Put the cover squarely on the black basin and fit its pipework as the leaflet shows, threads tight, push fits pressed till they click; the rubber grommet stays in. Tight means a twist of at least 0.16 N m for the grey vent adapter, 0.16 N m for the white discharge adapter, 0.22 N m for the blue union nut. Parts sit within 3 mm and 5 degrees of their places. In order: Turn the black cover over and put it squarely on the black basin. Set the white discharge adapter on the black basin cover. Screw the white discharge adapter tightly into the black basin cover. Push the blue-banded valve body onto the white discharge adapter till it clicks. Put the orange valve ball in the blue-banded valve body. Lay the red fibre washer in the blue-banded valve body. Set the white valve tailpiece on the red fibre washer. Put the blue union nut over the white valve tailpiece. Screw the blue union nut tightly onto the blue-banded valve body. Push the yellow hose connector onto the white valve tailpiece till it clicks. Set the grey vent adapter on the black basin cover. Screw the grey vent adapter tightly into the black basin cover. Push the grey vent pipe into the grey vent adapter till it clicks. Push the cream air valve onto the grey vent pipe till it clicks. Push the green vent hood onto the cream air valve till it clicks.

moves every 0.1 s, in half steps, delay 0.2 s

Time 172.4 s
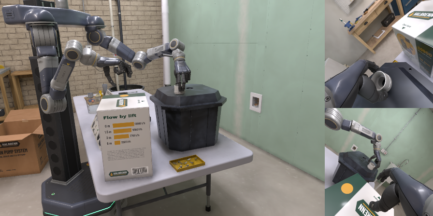C516 R451543519538591518582458539067t515506625i524588625m507587625r490540566l479539559e369567517 L520562559500600500474500597058t516490625i523416626m506416625r490459561l478460555e461533634

L499498498500394500500r500500502
L499500498500392500500t499500500r500500502l500500502
L498500501502392499500r500500502
L498500501503392501500m500501500r500501502
L497498499502418499500t500492500i500508500m500509500
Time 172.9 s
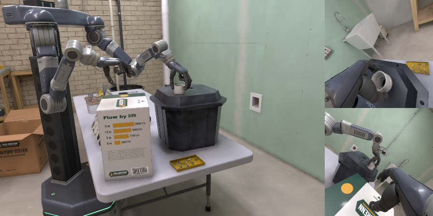C516 R451543518538591518582458539067t515506625i524588625m507587625r490540566l479539559e369567517 L520562559500600499405500530060t515491625i523416626m506416625r490459564l479461558e454543627

L497498499502462499500t500489500i500511500m500511500
L498498501501492502500i500506500m500505500
Lt501499499i500500499m500501499
Lt501497499m500502499r500499498l501500498
Li500501499r500500497
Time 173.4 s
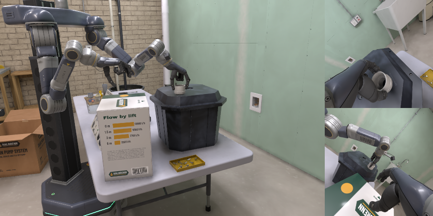C516 R451543518538591518582458539067t515506625i524588625m507587625r490540566l479539559e369567517 L520562559501600500404500473051t514487625i524421626m506421626r490460566l478461559e455540615

Ll500500497
L498498501500528500500r500500497
L498498501500574500500
L497500502500602500500e493520571
L497500502498608501500
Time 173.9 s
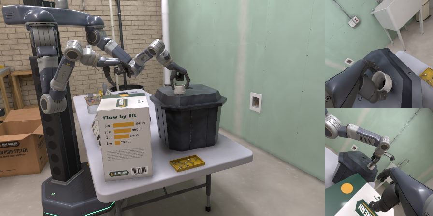C516 R451543518538591518582458539067t515506625i524588625m507587625r490540566l479539559e369567517 L520562559500600500402500482052t515487624i524420625m506420625r491460563l479460556e455541617

L498498501498608501500i499502500r499499499l500499499
L498498501500606500500
L498498501500604500500t499497500
L497500502498604501500l501500500
L497500502498602501500
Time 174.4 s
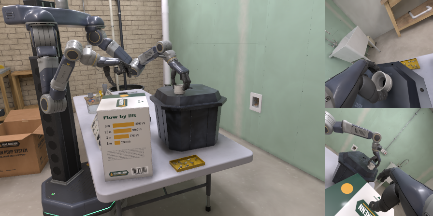C516 R451543518538591518582458539067t515506625i524588625m507587625r490540566l479539559e369567517 L520562559500600501432499573052t516487624i523420625m506420625r490459561l478460555e456542631

L498500501500596500500
L498498501500586500500t499498500m501502499
L496498500498554501500t500499500i500501500m500501500
L496498500500512500500t500501500i500499500m500499500
L497498502502464499500t500502500i500497500m500497500
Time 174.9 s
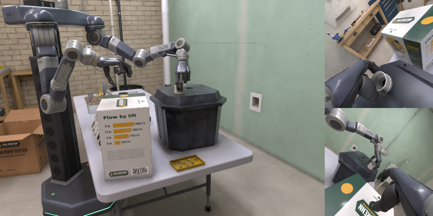C516 R451543518538591518582458539067t515506625i524588625m507587625r490540566l479539559e369567517 L520562559500600500516500599052t515487624i523420625m506420625r490459561l479460555e465526625

L497500502500426500500t500503500i500496500m500496500e470558550
L497500502499408498500
L498498501499402498500
L499498498500398500500m500499500r500500501l500500501
L499498498500396500500r500500502l500501502
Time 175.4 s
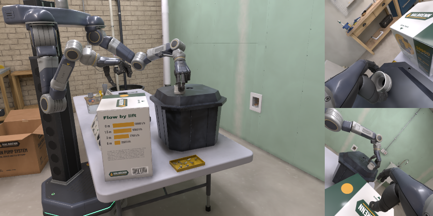C516 R451543519538591518582458539067t515506625i524588625m507587625r490540566l479539559e369567517 L520563559500600500478500597059t515490624i523416625m506417625r490459561l479460555e460535631

L499498498500394500500l500501503
L497498499500392500500r500500502
L497498499500392500500r500500502
L500498500500390500500r500500502l501500501e513478428
L498498501502410499500t500492500i500508500m500508500r500501502l501500502
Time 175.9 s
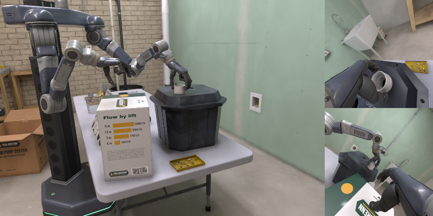C516 R451543518538591518582458539067t515506625i524588625m507587625r490540566l479539559e369567517 L520562559500600500406500534060t515491624i523416625m506416625r490459563l478461558e454543628

L497498499503454501500t500498500i500501500m500501500
Lt500495500i500502501m500502500r500500499l500500499
Li500501500m500501499r500500497l500500497
Lt500496500i500503500
Lm500502500r500499497l501500498
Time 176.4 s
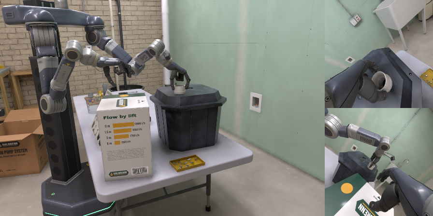C516 R451543518538591518582458539067t515506625i524588625m507587625r490540566l479539559e369567517 L520562559500600500404500473054t515488625i523419625m506419625r490460565l479461559e456539615

Lt500496500l500499498
L498500501500522500500i500503500
L498500501500564500500m500502500
L498500504500596500500e493520571
L498500504500608500500
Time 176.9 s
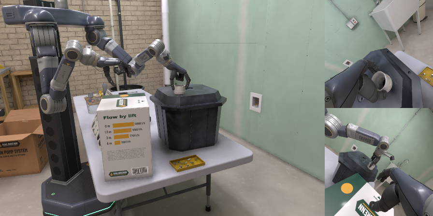C516 R451543518538591518582458539067t515506625i524588625m507587625r490540566l479539559e369567517 L520562559500600500401500487052t515487625i523420625m506420625r490459561l478460555e456540617

L498500501498608501500
L497500499498606501500
L498500501498606501500
L498500501498604501500
L497500502497602499500
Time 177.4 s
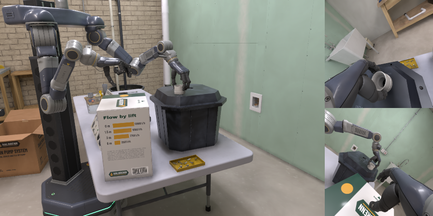C516 R451543519538591518582458539067t515506625i524588625m507587625r490540566l479539559e369567517 L520563559499600501436499577051t515486625i524420626m506420625r490459561l478460555e456541632

L497500502499598498500
L497500499500592500500
L497498499500560500500t500499500i500501500m500501500
Lt500501500i500499500m500499500
L497500502500474500500t500501500i500497500m500497500
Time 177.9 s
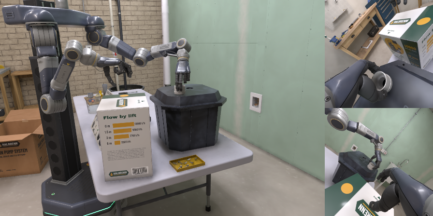C516 R451543518538591518582458539067t515506625i524588625m507587625r490540566l479539559e369567517 L520562559499600500520500598052t515487625i524420626m506420625r490459561l478460555e465527625

L497500502500432500500t500503500i500496500m500496500e475554549
L497498502500410500500
L497498502499402498500m500498500r500500502l500500501
L498498501499398498500l500500502
L499498498500396500500r500500502
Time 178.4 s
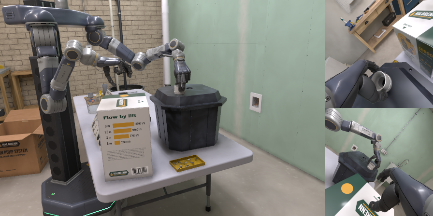C516 R451543519538591518582458539067t515506625i524588625m507587625r490540566l479539559e369567517 L520563559499600500472500596059t515490625i524416626m506416625r490459561l478460555e461533632

L498498497500396500500r500500502l500500502
L497500499500394500500m501500500r500500502
L498498501500390500500
L500498500500390500500r500500501l501501501e512478429
L499498498502404499500t500495500i500505500m500506500r500501501l501501501
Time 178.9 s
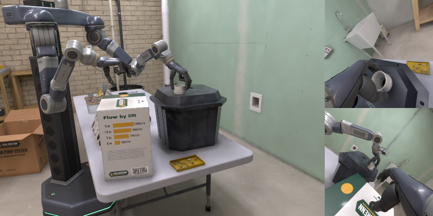C516 R451543518538591518582458539067t515506625i524588625m507587625r490540566l479539559e369567517 L520563559500600499404500529059t515490625i524416626m506416625r490459565l478460558e455542629

L497498499503446501500t500489500i500511500m500511500r500501501l501501501
L497500502501482502500t500500499i500500499m500501500
Lt500499499i500499499m500501499r500500499l500500499
Lr500500497l500500497
L498498501t500495500i500503500m500503499
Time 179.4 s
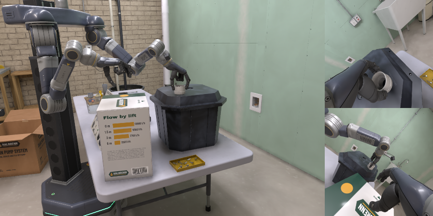C516 R451543518538591518582458539067t515506625i524588625m507587625r490540566l479539559e369567517 L520562559500600499404500473053t515488624i524419625m507419626r490460566l479461560e457538616

Lr500500497l501500498
Lm500503500r500499498l500499498
L498498501500502500500
L498498501500534500500r500499499
L498500501500578500500
L498500501500602500500e493518571
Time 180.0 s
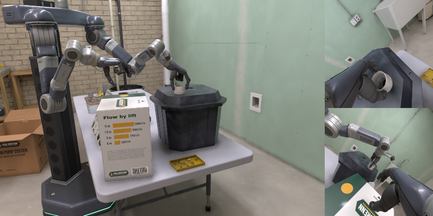C516 R451543518538591518582458539067t515506625i524588625m507587625r490540566l479539559e369567517 L520562559500600500404500474051t515486624i524420625m507420625r490459562l478460555e457538616

L498500501500608500500
L497500499500608500500
L496500500498606501500
L497498502498604501500
L498500501500604500500
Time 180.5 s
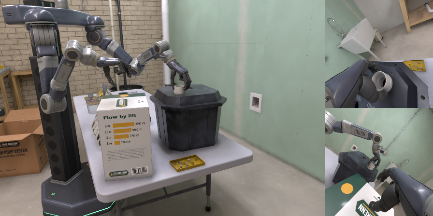C516 R451543519538591518582458539067t515506625i524588625m507587625r490540566l479539559e369567517 L520563559500600501419499559051t515486624i524420625m507420625r490459561l478460555e456541632

L498500501500602500500
L498500501498596501500
L497498499498584501500t500497500
L496498500499550498500t500499500i500501500m500501500
L497498502499508498500t500501500i500499500m500499500
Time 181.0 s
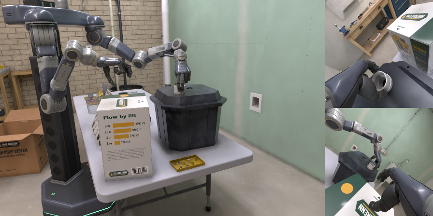C516 R451543518538591518582458539067t515506625i524588625m507587625r490540566l479539559e369567517 L520563559499600500503500600051t515486624i524420625m506420625r490459561l478460555e464529628

L497498502500460500500t500502500i500497500m500497500
L497500502500424500500t500503500i500496500m500496500e472556553
L497500502500406500500
L497498499500400500500t500502500m500498500r500500502l500500501e460562519
L499498498500398500500l500500502
